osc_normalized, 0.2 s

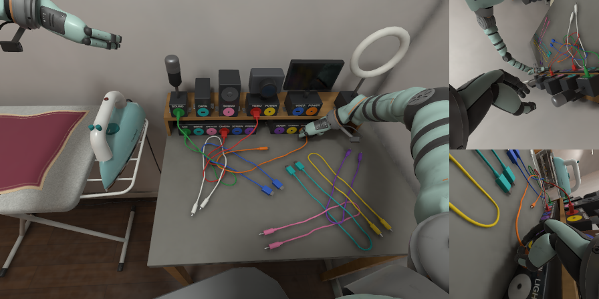R 515 -496 14, 33 -7 -94, 21 98 0, 0, tips 15 30 90, 16 44 91, 5 38 53. L 637 46 380, 53 -66 -53, 78 63 0, 20, tips 13 -23 105, 18 -55 105, 4 -56 105. Base. Head -19 46. Camera 122 -28 605, 57 -22 -79, -32 -95 3

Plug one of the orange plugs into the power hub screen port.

[-0.002, 0.000, 0.002, 0.000, 0.000, 0.000, 1.00, -0.002, -0.023, 0.009, -0.007, 0.026, 0.015, 0.000, -0.003, 0.010, 0.000, 0.000, 0.000, 0.000, 0.000, 0.000, 0.50, 0.000, 0.000, 0.000, 0.000, 0.000, 0.000, 0.000, 0.000, 0.000, 0.000, 0.000, 0.000, 0.000, 0.000]
